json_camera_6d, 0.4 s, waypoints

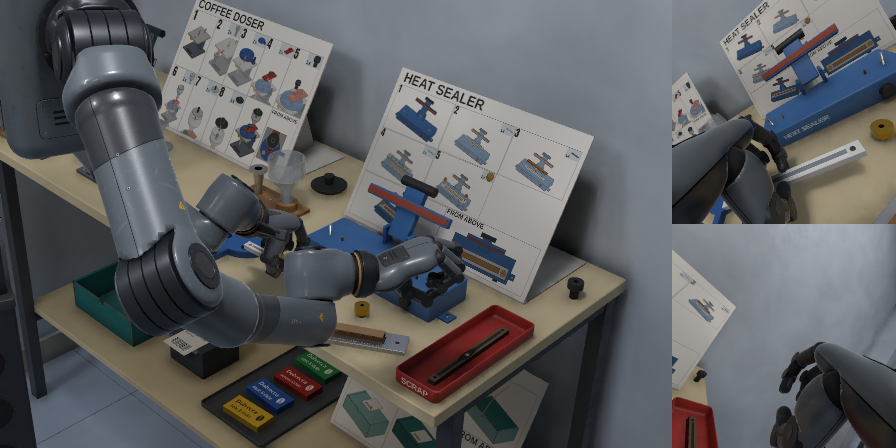R 164 90 1524, 67 53 52, 69 -70 -18, 6, tips 17 30 107, 25 62 109, 6 44 75, -13 41 66. L -82 72 1773, 7 82 57, -48 53 -70, 3, tips 17 -31 107, 25 -56 109, 6 -45 63, -14 -42 56. Base. Camera 1001, 2 -87 -50
{"right": {"position": [0.164, 0.090, 1.524], "rotation": [-0.270, -0.482, 0.833, 0.695, -0.697, -0.178], "gripper": 0.006, "thumb": [0.017, 0.030, 0.107], "index": [0.025, 0.062, 0.109], "middle": [0.006, 0.044, 0.075], "ring": [-0.013, 0.041, 0.066]}, "left": {"position": [-0.082, 0.072, 1.773], "rotation": [0.874, 0.224, -0.432, -0.481, 0.534, -0.696], "gripper": 0.003, "thumb": [0.017, -0.031, 0.107], "index": [0.025, -0.056, 0.109], "middle": [0.006, -0.045, 0.063], "ring": [-0.014, -0.042, 0.056]}, "base": [0.000, 0.000, 0.000]}

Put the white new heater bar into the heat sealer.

{"right": {"position": [0.163, 0.091, 1.525], "rotation": [-0.270, -0.483, 0.833, 0.695, -0.697, -0.178], "gripper": 0.006, "thumb": [0.017, 0.030, 0.107], "index": [0.025, 0.062, 0.109], "middle": [0.006, 0.044, 0.075], "ring": [-0.013, 0.041, 0.066]}, "left": {"position": [-0.023, 0.027, 1.765], "rotation": [0.877, 0.219, -0.427, -0.474, 0.536, -0.699], "gripper": 0.000, "thumb": [0.018, -0.037, 0.105], "index": [0.024, -0.050, 0.105], "middle": [0.006, -0.045, 0.063], "ring": [-0.013, -0.043, 0.056]}, "base": [0.000, 0.000, 0.000]}
